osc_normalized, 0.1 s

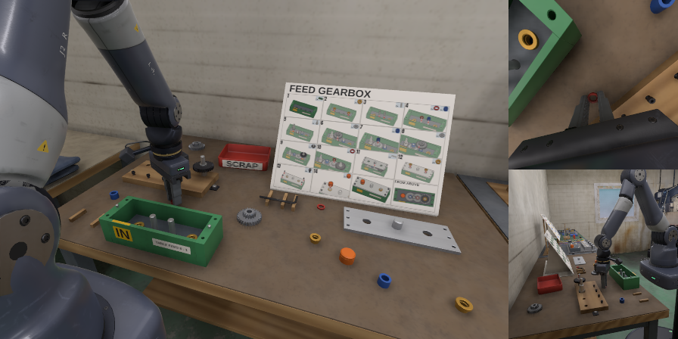R 442 64 14, 0 0 -100, 50 87 0, 19. Base. Camera -19 -273 394, 85 24 -48, 28 -96 2

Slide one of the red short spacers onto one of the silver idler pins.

[0.000, -0.003, 0.098, 0.000, 0.000, 0.000, 0.99, 0.000, 0.000, 0.000]
